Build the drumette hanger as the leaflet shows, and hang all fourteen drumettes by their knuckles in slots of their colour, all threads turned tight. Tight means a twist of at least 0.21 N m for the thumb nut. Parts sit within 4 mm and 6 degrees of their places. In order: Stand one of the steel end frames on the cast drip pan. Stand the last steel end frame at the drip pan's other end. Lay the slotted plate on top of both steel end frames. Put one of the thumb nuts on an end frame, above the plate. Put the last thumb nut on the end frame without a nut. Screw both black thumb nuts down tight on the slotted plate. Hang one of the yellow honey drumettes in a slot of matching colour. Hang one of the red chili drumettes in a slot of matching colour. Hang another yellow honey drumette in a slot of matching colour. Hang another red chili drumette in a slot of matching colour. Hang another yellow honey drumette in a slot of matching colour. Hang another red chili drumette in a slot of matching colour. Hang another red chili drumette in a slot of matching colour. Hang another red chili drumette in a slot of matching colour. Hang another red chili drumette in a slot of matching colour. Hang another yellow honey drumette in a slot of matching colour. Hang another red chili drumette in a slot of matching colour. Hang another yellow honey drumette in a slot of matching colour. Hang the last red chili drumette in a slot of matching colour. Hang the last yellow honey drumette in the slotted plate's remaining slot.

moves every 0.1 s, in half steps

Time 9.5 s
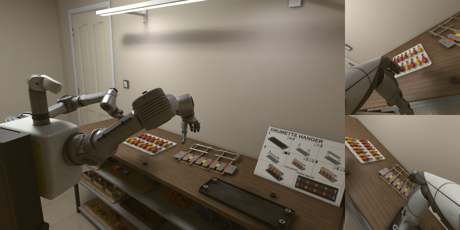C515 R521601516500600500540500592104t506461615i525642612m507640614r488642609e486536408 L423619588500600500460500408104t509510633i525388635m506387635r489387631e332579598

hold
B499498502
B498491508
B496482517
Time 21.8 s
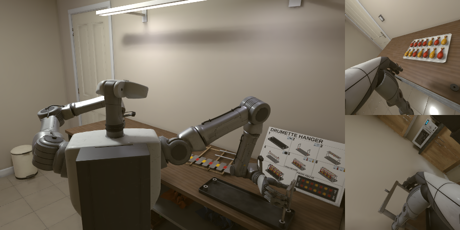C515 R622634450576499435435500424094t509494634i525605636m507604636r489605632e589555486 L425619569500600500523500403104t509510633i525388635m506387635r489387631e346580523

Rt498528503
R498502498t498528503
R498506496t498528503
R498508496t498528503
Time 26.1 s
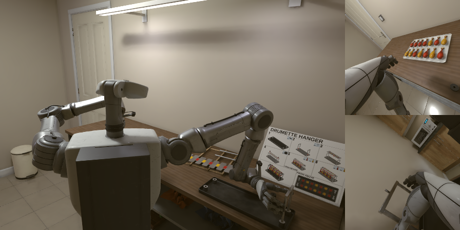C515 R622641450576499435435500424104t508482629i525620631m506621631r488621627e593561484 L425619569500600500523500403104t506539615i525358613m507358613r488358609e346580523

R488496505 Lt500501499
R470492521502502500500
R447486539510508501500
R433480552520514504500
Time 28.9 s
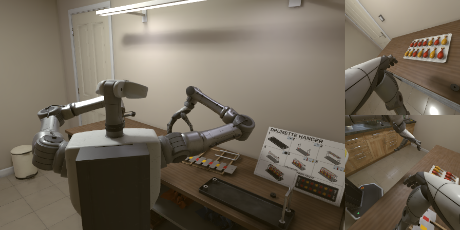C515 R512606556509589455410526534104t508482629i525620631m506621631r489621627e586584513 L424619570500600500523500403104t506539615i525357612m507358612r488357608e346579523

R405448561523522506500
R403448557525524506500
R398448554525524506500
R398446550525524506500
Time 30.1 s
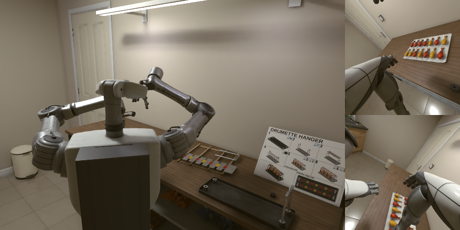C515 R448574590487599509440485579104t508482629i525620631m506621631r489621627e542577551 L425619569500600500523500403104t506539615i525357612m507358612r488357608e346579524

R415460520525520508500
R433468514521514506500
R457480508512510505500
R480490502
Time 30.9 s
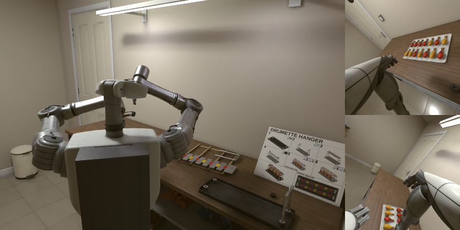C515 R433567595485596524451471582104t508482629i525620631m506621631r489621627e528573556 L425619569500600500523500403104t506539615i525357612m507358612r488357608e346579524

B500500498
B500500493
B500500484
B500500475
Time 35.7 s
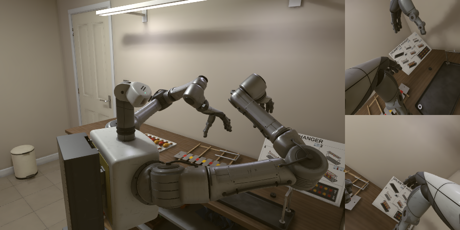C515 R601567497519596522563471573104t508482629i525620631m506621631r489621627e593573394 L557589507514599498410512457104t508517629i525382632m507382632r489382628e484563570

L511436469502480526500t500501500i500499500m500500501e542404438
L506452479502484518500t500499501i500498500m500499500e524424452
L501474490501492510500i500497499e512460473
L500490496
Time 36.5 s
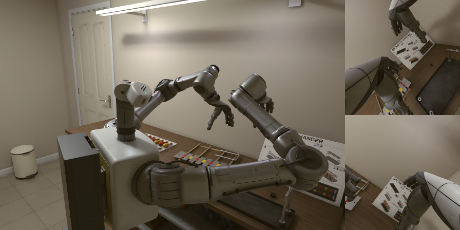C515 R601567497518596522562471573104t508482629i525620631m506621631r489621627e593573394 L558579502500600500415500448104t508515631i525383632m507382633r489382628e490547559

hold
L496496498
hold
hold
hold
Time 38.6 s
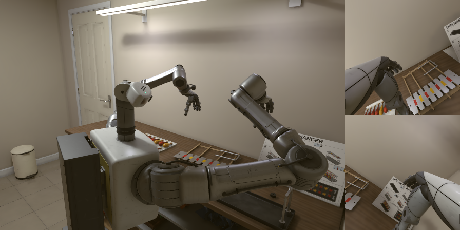C515 R601567497518596522563471573104t508482629i525620631m506621631r489621627e593573394 L532581577504600498443501418104t508515631i525383632m507382633r489382628e434558580

L492502525503488510500
hold
hold
hold
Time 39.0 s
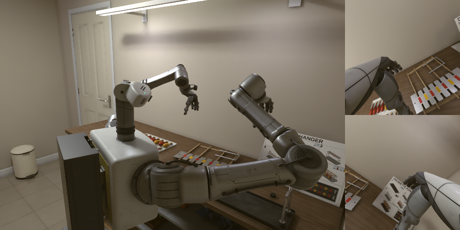C515 R600567497519596522562471573104t508482629i525620631m506621631r489621627e593573394 L531582581500600500448500415104t508515631i525383632m507382633r489382628e436557580

hold
hold
L500498496
hold
L502496496
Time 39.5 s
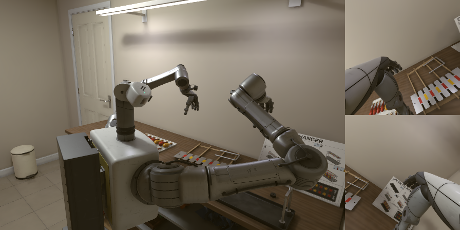C515 R600567497519596522562471573104t508482629i525620631m506621631r489621627e593573394 L531582581500600500448500415104t508515631i525383632m507382633r489382628e436557580

hold
L500498496
hold
L499500494
L505502489496502498500
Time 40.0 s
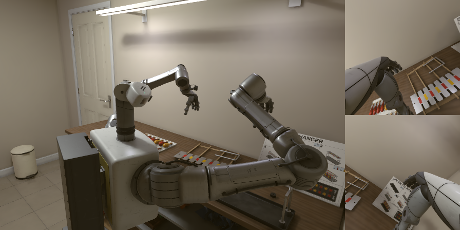C515 R600567497519596522562471573104t508482629i525620631m506621631r489621627e593573394 L531582580500600500448500415104t508515631i525383632m507382633r489382628e437557580

L514506481491502495500
L522510474487502491500
L529514463481504490500
L534516455477504488500
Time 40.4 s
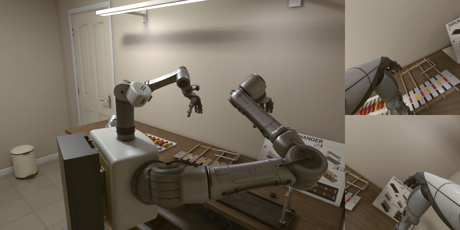C515 R600567497519596522562471573104t508482629i525620631m506621631r489621627e593573394 L537585574506599488446493416104t508515631i525383632m507382633r489382628e439559581

L539518446470504485500e529538509
L544520438462502483500e533548511
L546520432456502482500e533554511
L547514425450500481500e535558509
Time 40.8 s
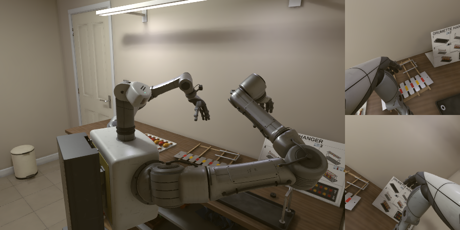C515 R600567497519596522562471573104t508482629i525620631m506621631r489621627e593573394 L545588562515593466443480420104t508515631i525383632m507382633r489382628e444567583

L545508422442498479500e531570509
L543502424434496478500e529580507
L540494428426492479500e523592506
L533484439418488481500e524602500
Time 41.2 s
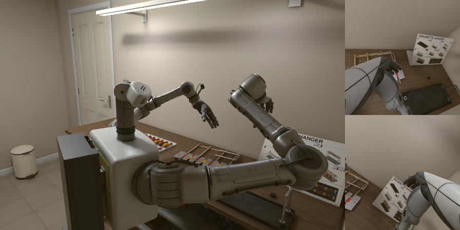C515 R600567497519596522562471573104t508482629i525620631m506621631r489621627e593573394 L556587544530560426441451437104t508515631i525383632m507382633r489382628e450583584

L528470455410486482500e518612496
L520462476402484485500e509618491
L510454503394480488500e501626484
L503444534379472491500e490630477
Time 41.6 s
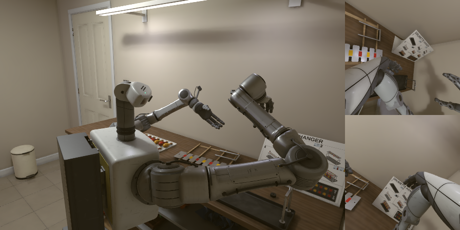C515 R600567497518596522562471573104t508482629i525620631m506621631r489621627e593573394 L560576540544496410441423475104t508515631i525383632m507382633r489382629e451605583

L497434553369466500500
L495430551372470510500
L497430532381478517500
L498436518387486520500e485524493
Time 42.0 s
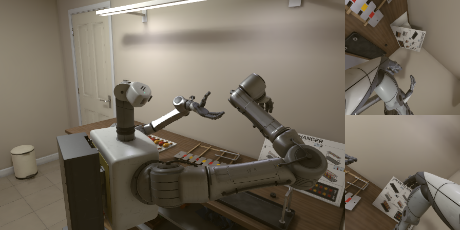C515 R600567497519596522562471573104t508482629i525620631m506621631r489621627e593573394 L560562551561441447447420528104t508515631i525383632m507382633r489382629e447622579

L497444512388494524500e486514497
L493454515386500525500
L489464515384506525500
L487474515382512523500
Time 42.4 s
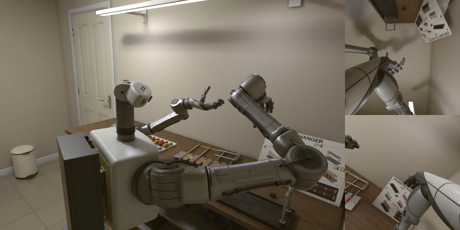C515 R600567497518596522562471573104t508482629i525620631m506621631r489621627e593573394 L560552558576435508461465585104t508515631i525383632m507382633r489382629e443624579

L487482513382516523500e491516495
L487490511381520521500
L487498509381524517500
L487506507381524515500
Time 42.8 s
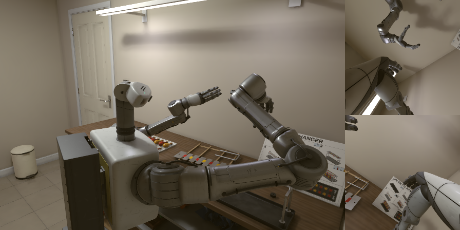C515 R600567497518596522562471573104t508482629i525620631m506621631r489621627e593573394 L558552563587470538475539589104t508515631i525383632m507382633r489382629e439625579

L488510505381526515500e493514495
L491516507381524511500e494508497
L500522522376518509500e500506498
L519536550378506509500e518506496
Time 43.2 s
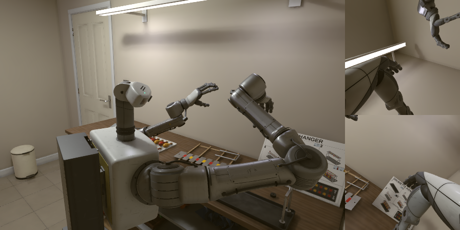C515 R600567497519596522562471573104t508482629i525620631m506621631r489621627e593573394 L558558567594512532478593530104t508515631i525383632m507382633r489382629e437627578

L546556582389490514500e540504496
L567580600408474523500
L575600600425464535500
L568612586438464544500e572480499
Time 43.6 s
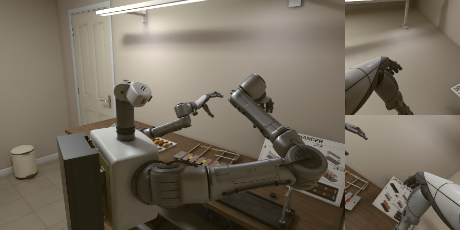C515 R601567497519596522562471573104t508482629i525620631m506621631r489621627e593573394 L571578587583549529462585465104t508515631i525383632m507382633r489382629e447626578

L554616565448466549500e572480495
L538616543454470550500e570478494
L524610524461472552500e566474494
L515602509465476551500e564476492
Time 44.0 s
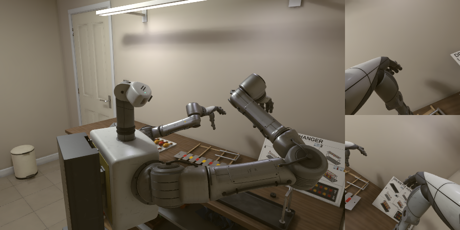C515 R600567497519596522562471573104t508482629i525620631m506621631r489621627e593573394 L578604595554581521448552432104t508515631i525383632m507382633r489382629e459622577

L506588497470480549500e558474493
L497574490474484547500e551474491
L489562487478486542500e545476492
L484550483481488538500e541478492
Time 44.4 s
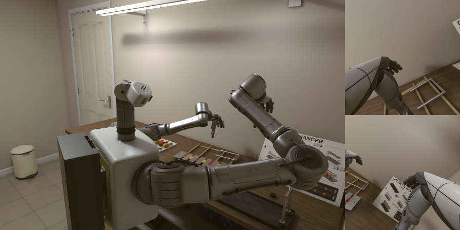C515 R600567497519596522562471573104t508482629i525620631m506621631r489621627e593573394 L576620593524597509445521419104t508515631i525383632m507382633r489382629e469617575

L484540481485490534500e535480493
L484528481489492529500
L486522483490494525500
L489514487492496519500
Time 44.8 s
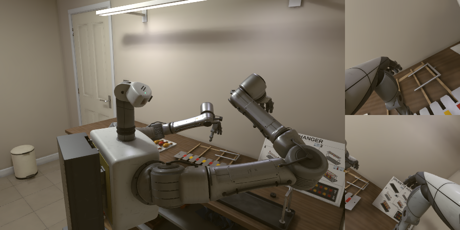C515 R600567497519596522562471573104t508482629i525620631m506621631r489621627e593573394 L572626590506600502447505415104t508515631i525383632m507382633r489382629e474614574

L491506491495498512500
L493502495
hold
hold
hold
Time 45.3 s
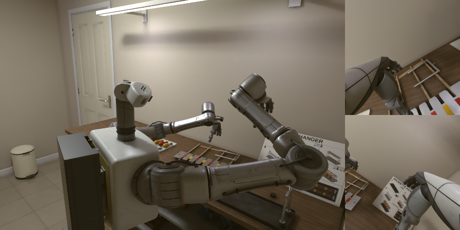C515 R600567497519596522562471573104t508482629i525620631m506621631r489621627e593573394 L571627589500600500447500415104t508515631i525383632m507382633r489382629e476614573

hold
hold
L498498498
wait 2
L512492503
L529490507498500502500
L553504511496500502500
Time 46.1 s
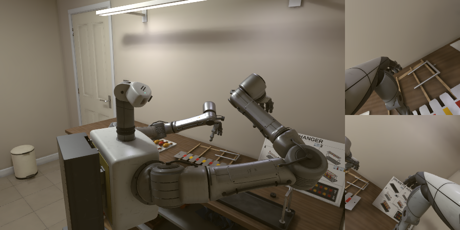C515 R600567497519596522562471573104t508482629i525620631m506621631r489621627e593573394 L574627590499600499447499415104t508515631i525383632m507382633r489382629e479612573

L574522515496500502500
L590538518496502502500
L594546519496502502500e584474448
L584554514500500500500e577484445
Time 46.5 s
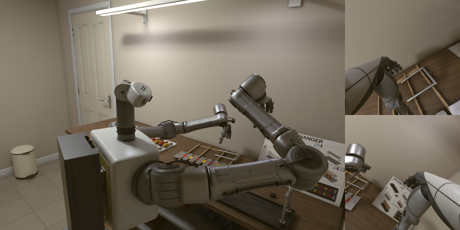C515 R601567497519596522562471573104t508482629i525620631m506621631r489621627e593573394 L591634594496600495447494416104t508515631i525383632m507382633r489382629e494608564

L569556512504498496500
L553564505507498493500
L538564502509500493500
L520556500507500493500
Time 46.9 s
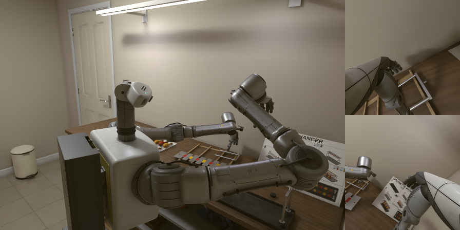C515 R601567497519596522562471573104t508482629i525620631m506621631r489621627e593573394 L604647596498600498447497415104t508515631i525383632m507382633r489382629e504609555

L508542499
L500524498
hold
hold
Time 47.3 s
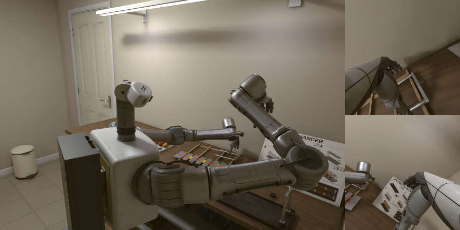C515 R600567497519596522562471573104t508482629i525620631m506621631r489621627e593573394 L605653596500600499447499415104t508515631i525383632m507382633r489382629e504613553

hold
hold
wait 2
L494498499
hold
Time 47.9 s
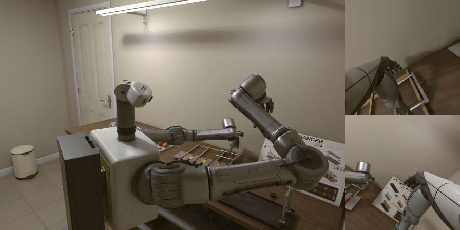C515 R601567497518596522562471573104t508482629i525620631m506621631r489621627e593573394 L605653596500600500447500415104t508515631i525383632m507382633r489382629e504613554

hold
L498496498
hold
L496510498
L492534499502500500500
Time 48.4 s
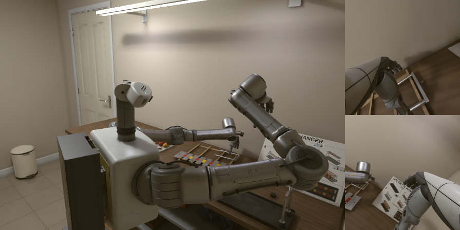C515 R601567497518596522562471573104t508482629i525620631m506621631r489621627e593573394 L605653596500600500447500415104t508515631i525383632m507382633r489382629e504613554

L492548499t500496502i500503502m500504502r500502502
L494548499t501494503i500505503m500505503r500504502
L496532498i500506502m500505502r500505502
L496516498t501495502i500507502m500505501r500505501
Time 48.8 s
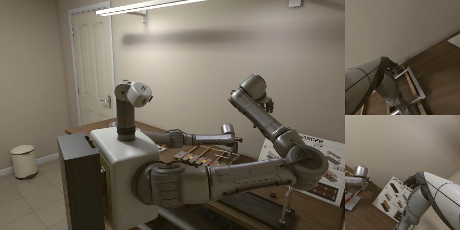C515 R601567497518596522562471573104t508482629i525620631m506621631r489621627e593573394 L604662596500600500447500415104t509511633i525386634m507386635r489385630e503618552

Lt501496501i500505501m500505500r500504501
Lt500499500i501498499m500505500r500505501
Lt500501500i501495499m500505500r500506500
Lm500505500
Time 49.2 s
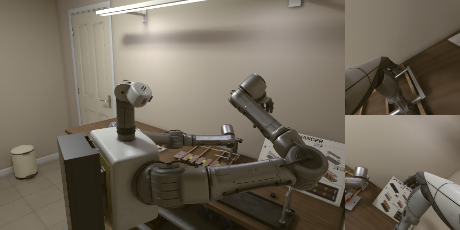C515 R600567497519596522562471573104t508482629i525620631m506621631r489621627e593573394 L604663596500600500447500415101t509510633i524392636m506393635r489392631e503618552

Lm500505500r500504500
Li500499500m500501500r500501500
Lt500489503i500506502m500503501r500502500
Lt500477504i500513503m500506500r500503501
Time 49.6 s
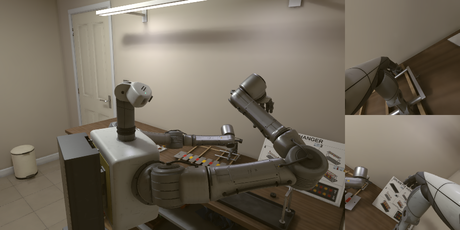C515 R600567497518596522562471573104t508482629i525620631m506621631r489621627e593573394 L604663596500600500447500415101t509510633i524390636m506395635r489395631e503618552

Lt500468504i500517503m500509500r500505501
L496486496t500470503i500512502m500510500r500506501
L498464496t500470503i500512502m500512500
L491442495t500471503e499474512
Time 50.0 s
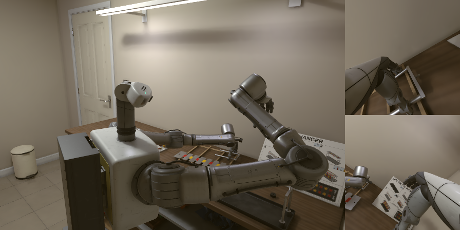C515 R601567497518596522562471573104t508482629i525620631m506621631r489621627e593573394 L604662596500600500447500415095t509506634i524394637m507395635r489394631e503617553

L477430486t499471503e484476526
L456428476t499471503
L439430465t499471503
L434438464t499471503
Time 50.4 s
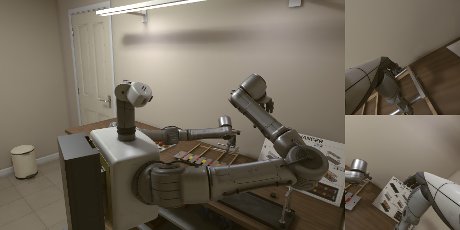C515 R600567497518596522562471573104t508482629i525620631m506621631r489621627e593573393 L597647591501600501447501415095t509506634i524394637m507396636r489394631e495615561

L445450467t499471503
L462466477t499471503
L481484488t499471503
Lt499471503
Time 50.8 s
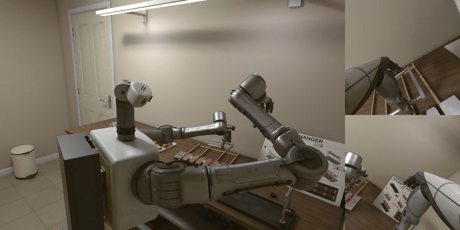C515 R600567497518596522562471573104t508482629i525620631m506621631r489621627e593573394 L589640587501600501447501415095t509506634i524394637m507396636r489394631e489616565

Lt499471503
Lt499471503
R496496498 L498492498t499471503
R498486498e500492502 L498484498t498471503e506484497
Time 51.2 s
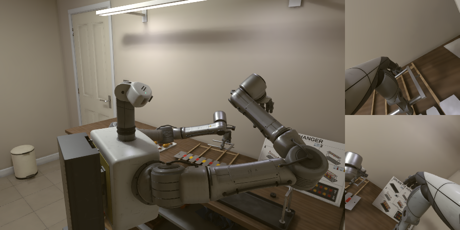C515 R600567497518596522562471573104t508482629i525620631m506621631r489621627e593573394 L589640587500600500447500415095t509506634i524394637m507396636r489394631e489616565

R498474498e500480502 L498472498t498471503e506470497
R498462496e500468502 L498460498t498471503e506460497
R496454496e500462504 L496452496t498471503e508456497
R498446498e499454506 L496446498t498471503e508452497
